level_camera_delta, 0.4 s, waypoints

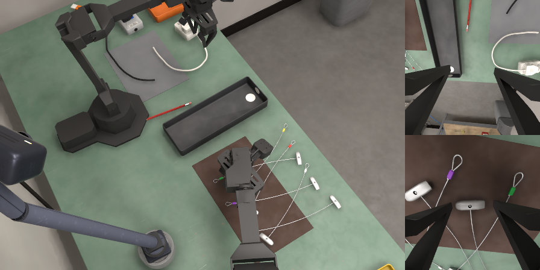R 53 1196 486, 1 100 -1, -67 1 74, 62. L -51 973 870, 2 100 -8, -47 8 88, 66. Camera 1217, -4 87 48, 100 5 0

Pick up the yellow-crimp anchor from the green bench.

R501506501500501500500 L500500500
